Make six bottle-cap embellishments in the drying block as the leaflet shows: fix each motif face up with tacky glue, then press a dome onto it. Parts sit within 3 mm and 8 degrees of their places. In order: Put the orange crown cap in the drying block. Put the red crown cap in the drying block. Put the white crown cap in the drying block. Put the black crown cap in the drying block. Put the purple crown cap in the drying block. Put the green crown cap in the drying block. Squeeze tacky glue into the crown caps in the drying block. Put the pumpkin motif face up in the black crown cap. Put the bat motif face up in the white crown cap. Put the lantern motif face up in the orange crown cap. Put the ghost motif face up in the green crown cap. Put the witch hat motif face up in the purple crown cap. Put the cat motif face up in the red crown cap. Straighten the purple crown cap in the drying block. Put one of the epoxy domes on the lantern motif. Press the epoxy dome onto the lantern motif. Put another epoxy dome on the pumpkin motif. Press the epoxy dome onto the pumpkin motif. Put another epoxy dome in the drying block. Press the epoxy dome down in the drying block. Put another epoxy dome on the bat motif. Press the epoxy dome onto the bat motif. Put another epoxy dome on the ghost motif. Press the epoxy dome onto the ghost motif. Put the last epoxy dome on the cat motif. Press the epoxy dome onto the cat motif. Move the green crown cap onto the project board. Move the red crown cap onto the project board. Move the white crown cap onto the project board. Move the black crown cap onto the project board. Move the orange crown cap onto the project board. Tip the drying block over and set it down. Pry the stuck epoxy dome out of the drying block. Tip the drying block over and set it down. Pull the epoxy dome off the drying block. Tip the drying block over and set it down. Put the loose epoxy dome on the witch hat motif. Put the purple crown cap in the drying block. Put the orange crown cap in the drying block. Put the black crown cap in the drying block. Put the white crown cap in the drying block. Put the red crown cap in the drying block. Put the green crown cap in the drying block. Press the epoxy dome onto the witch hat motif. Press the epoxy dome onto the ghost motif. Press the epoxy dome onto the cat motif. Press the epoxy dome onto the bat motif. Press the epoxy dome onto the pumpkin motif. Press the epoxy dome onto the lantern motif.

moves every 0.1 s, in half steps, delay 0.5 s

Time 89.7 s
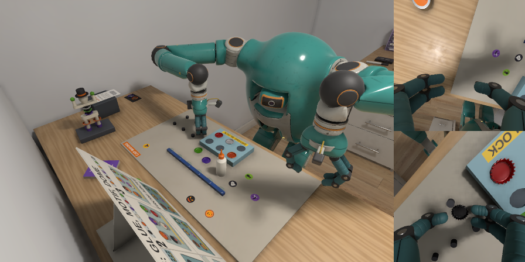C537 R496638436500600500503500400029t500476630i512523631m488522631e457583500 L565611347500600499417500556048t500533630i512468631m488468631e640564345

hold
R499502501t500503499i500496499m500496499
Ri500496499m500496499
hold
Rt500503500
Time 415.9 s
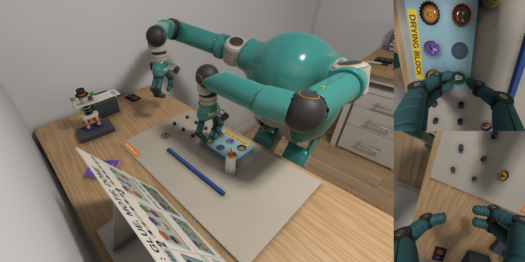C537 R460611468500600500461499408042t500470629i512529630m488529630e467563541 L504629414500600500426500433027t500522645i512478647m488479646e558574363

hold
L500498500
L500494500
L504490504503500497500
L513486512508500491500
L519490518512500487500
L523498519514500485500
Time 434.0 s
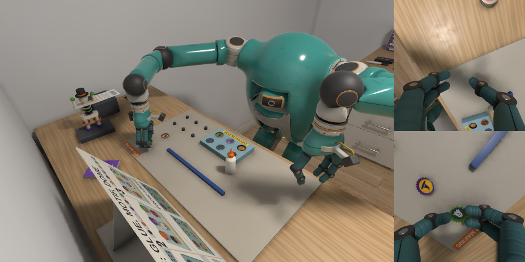C537 R447635416500600500491500400022t500477629i512517630m488516631e458581490 L566611347501600500404501473034t500526646i512475646m488475647e639566344

hold
Rt500501499i500499499m500499499
Rt500499500i500499500m500499500
Rt500498500i500502500m500502500
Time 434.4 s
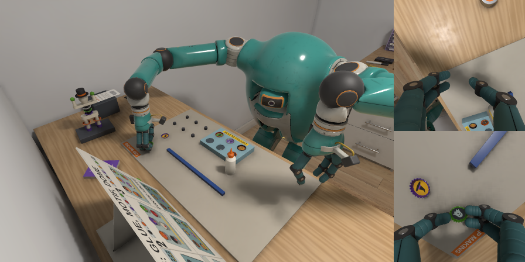C537 R447637416500600500490500400022t500477629i512517630m488516631e458582490 L566611347501600500404501473034t500526646i512475646m488475647e639566344

Rt500497500i500503500m500503500
Rt500495500i500508500m500508500
Rt500493501i500511500m500511500
Rt500495501
Rm500506500
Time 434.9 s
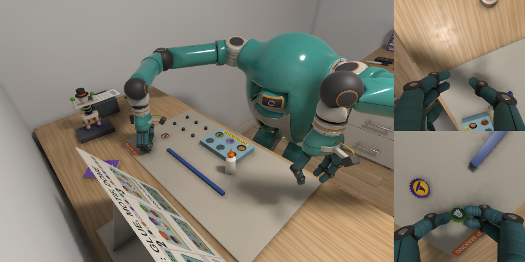C537 R447637416500600500490500400023t500477629i512517630m488516630e458582490 L565611347501600500404501473034t500526646i512475646m488475647e639566344

hold
hold
hold
hold
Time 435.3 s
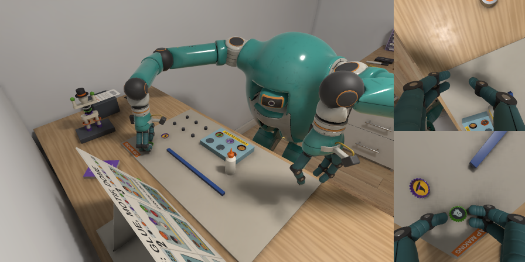C537 R447637416500600500490500400039t500470630i512526630m488526631e458582490 L565611347501600500404501473034t500526646i512475646m488475647e639566344

R500498500
Rt500501499
R500488500
R500474500
R507462501
R523460502
R548468504e499482510
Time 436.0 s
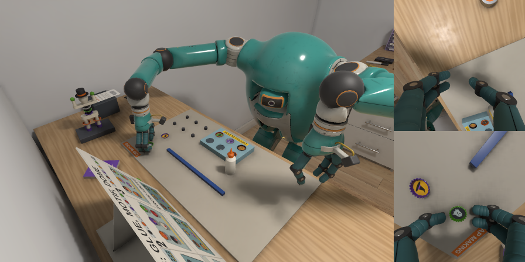C537 R447637416500600500490500400042t500469630i512529630m488529631e458582490 L565611347501600500404501473034t500526646i512475646m488475647e639566344

R578486507500502500500e499484510
R599496511500504500500
R608498511501504499500
R609502512501504499500
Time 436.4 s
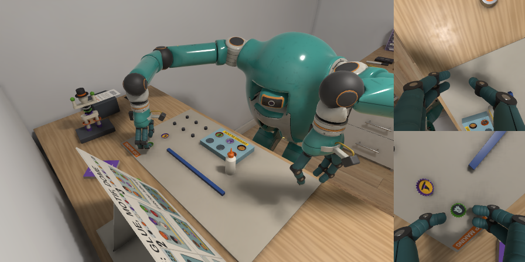C537 R448631416500600500490500400041t500470629i512529630m488529631e458579490 L565611347501600500404501473034t500526646i512475646m488475647e639566344

R611500511500504497500
R611500511500504497500
R611498511
R608498511501504499500e511492459
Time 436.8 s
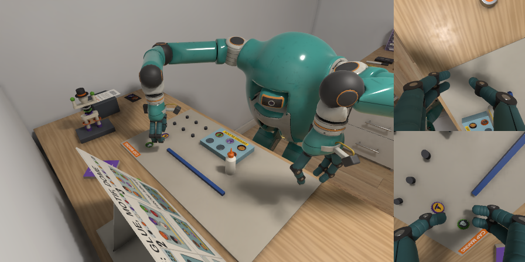C537 R466628418499600500488499401041t500470629i512529630m488529631e458577492 L566611347501600500404500473034t500526646i512475646m488475647e639566344

R604500509
R585500509500502500500
R560498507500502500500
R533500503
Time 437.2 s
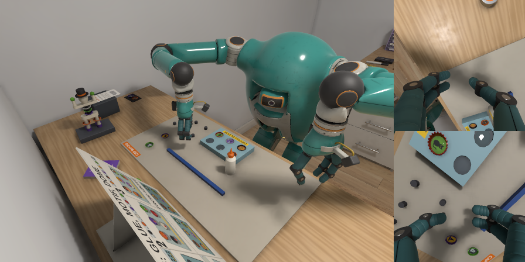C537 R490628420500600500485499401041t500470629i512529630m488529631e459578487 L565611347501600500404501473034t500526646i512475646m488475647e639566344

R513500501
R503500500
hold
hold
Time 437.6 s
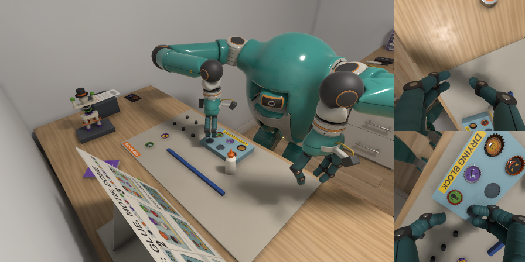C537 R511628422499600500483499401041t500470629i512529630m488529631e462576478 L566611347501600500404501473034t500526646i512475646m488475647e639566344

R500516500
R501530501
R501528501500500497500
R501520501
hold
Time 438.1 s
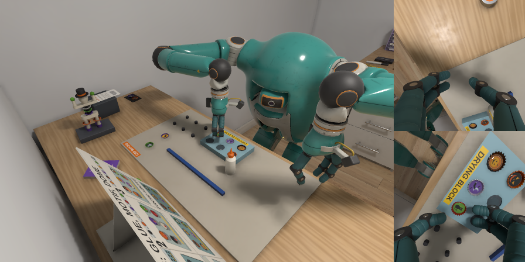C537 R514628422500600500483500401041t500470629i512529630m488529631e463576477 L565611347501600500404501473034t500526646i512475646m488475647e639566344

hold
hold
Rt500509500i500492500m500492500
Rt500512500i500488500m500488500
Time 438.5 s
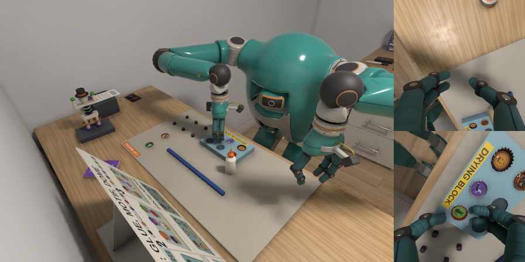C537 R514633422501600500483500401041t500470629i512529630m488529631e463580477 L565611347501600500404501473034t500526646i512475646m488475647e639566344

Rt500511500i500488500m500488500
Rt500508500i500495500m500495500
Rt500494500i500495500m500501500
R499502499t500496499i500499499m500498499
Rt500497498i500498498m500497498
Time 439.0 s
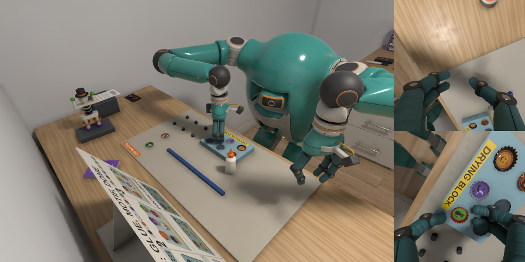C537 R514634423501600500483500401034t500474629i512525631m488525630e463580477 L566611347501600500404501473034t500526646i512475646m488475647e639566344

Rt500503499i500497499m500495499
Rm500495499
hold
Rm500497499
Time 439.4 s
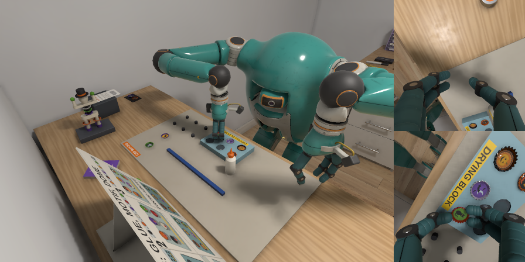C537 R514634423501600500483500401023t500478630i512517631m488520631e463580477 L566611347501600500404501473034t500526646i512475646m488475647e639566344

Rt500501499m500497499
R500500500t500502499
R499496501
R497492503500500503500
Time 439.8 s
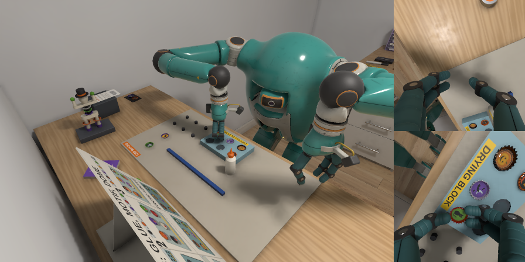C537 R514634422501600500483500401022t500478629i512516630m488517630e463580477 L566611347501600500404501473034t500526646i512475646m488475647e639566344

R496486502
R499484499
R500488500
R496490499
R480492492
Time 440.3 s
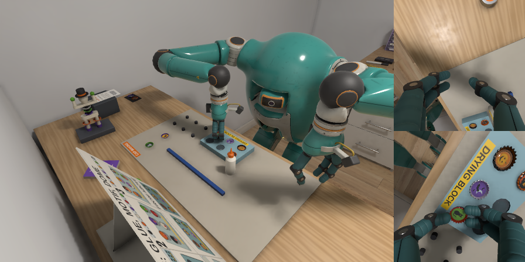C537 R514633423500600500483500401022t500477629i512516631m488517630e463579477 L565611347501600500404501473034t500526646i512475646m488475647e639566344

R456494483
R424498473
R400500464
R385500458
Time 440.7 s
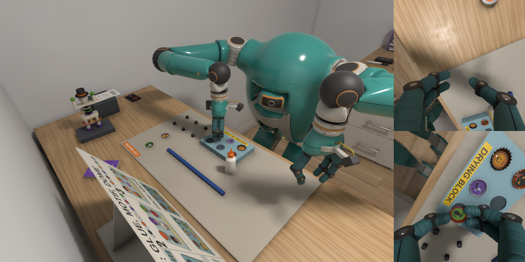C537 R513630423500600500483500401022t500477629i512516631m488517630e463578477 L566611347501600500404501473034t500526646i512475646m488475647e639566344

R383502459i500497499m500497499
R380506459t500503499e500500500
R381512457e504500490
R387518457e508506477
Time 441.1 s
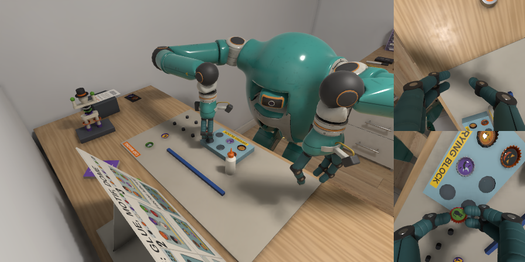C537 R498629417500600500483500401022t500477629i512516631m488517630e461578482 L565611347501600500404500473034t500526646i512475646m488475647e639566344

R400522464e509510473
R427518473
R457508482
R481504491t500503499
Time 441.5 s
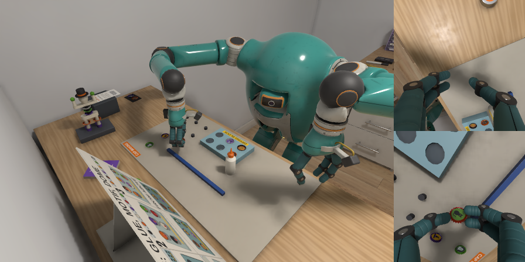C537 R472630408501600500483500401022t500477629i512515631m488516630e461579482 L566611347501600500404500473034t500526646i512475646m488475647e639566344

Rt500502499i500498499m500498499
hold
hold
R506508497
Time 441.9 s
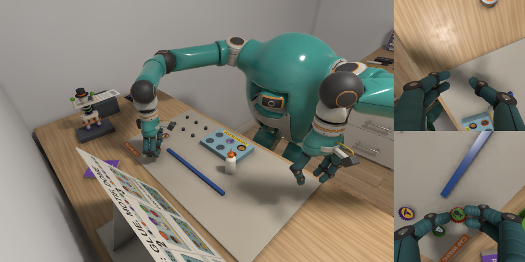C537 R455634402500600500483501401022t500477629i512515631m488516630e463581476 L565611347501600500404501473034t500526646i512475646m488475647e639567344

R510518495
R508518497
R503510500499500499500
R500504500
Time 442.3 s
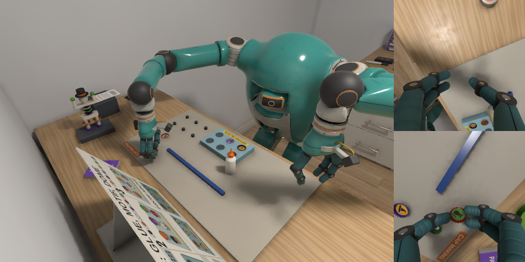C537 R454634402500600500483500401022t500477629i512515631m488516630e463581476 L565611347501600500404501473034t500526646i512475646m488475647e639567344

R500502500
hold
hold
Ri500499499
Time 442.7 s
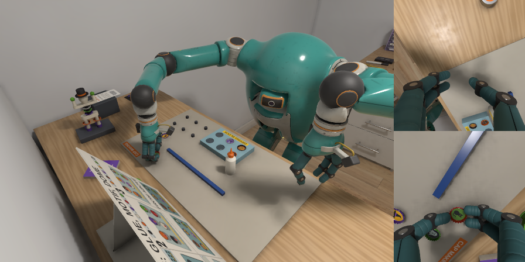C537 R456637401500600500483500401022t500477629i512515631m488516630e463583476 L566611347501600500404501473034t500526646i512475646m488475647e639567344

Rt500501500m500499500
R500498500t500499500i500501500m500501500
Rt500498500i500502500m500502500
Rt500496500i500504500m500504500
Rt500491501i500512500m500510500
